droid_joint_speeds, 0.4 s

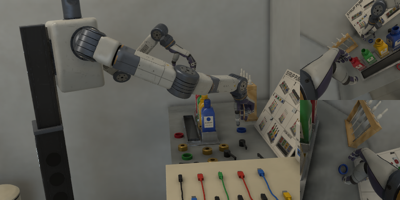R joints 60 24 -68 50 76 -44 -20, 716 -164 55, -1 0 -100, 80 60 -1, 66, tips 15 6 125, 23 87 125, 6 87 126, -10 41 66, -22 39 60. L joints 47 22 -36 110 36 -97 25, 560 81 268, -1 0 -100, -92 40 1, 67, tips 15 -6 124, 20 -88 126, 4 -88 125, -13 -88 122, -28 -90 109. Torso joints 735. Base. Camera -164 -1436 587, 32 91 -26, 93 -35 -9

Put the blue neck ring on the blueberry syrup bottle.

[-0.01, -0.02, 0.01, -0.05, 0.02, 0.02, -0.07, 0.31, 0.000, 0.000, 0.000, 0.000, 0.000, 0.000, 0.000, 0.000, 0.000, 0.000, 0.000, 0.000, 0.000, 0.000, 0.000, 0.00, 0.00, 0.00, -0.01, 0.00, 0.00, 0.00, 0.30, 0.000, 0.000, 0.000, 0.000, 0.000, 0.000, 0.000, 0.000, 0.000, 0.000, 0.000, 0.000, 0.000, 0.000, 0.000, 0.000, 0.000, 0.000, 0.000]
